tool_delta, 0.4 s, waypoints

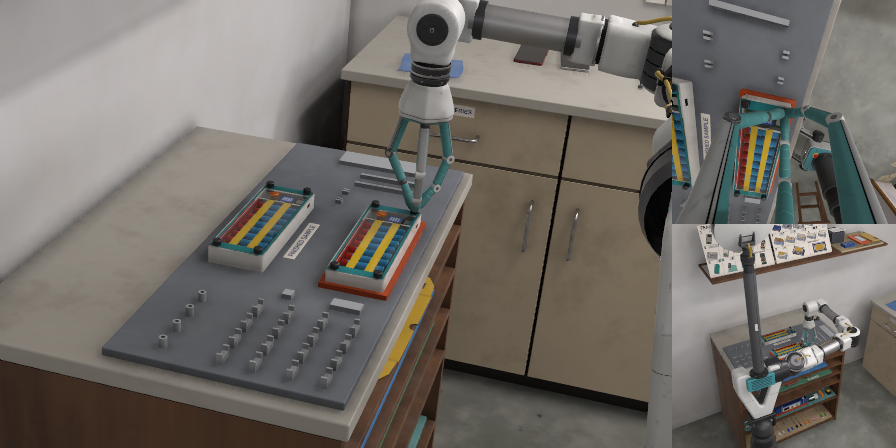R 173 700 1558, -1 100 1, 83 1 -56, 0, tips 0 -4 199, 5 3 199, -5 5 200. Base. Camera 757, 3 43 90, 100 -7 0

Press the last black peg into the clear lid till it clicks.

R501500500499500500500t500509497i492495497m511493495 B500501500
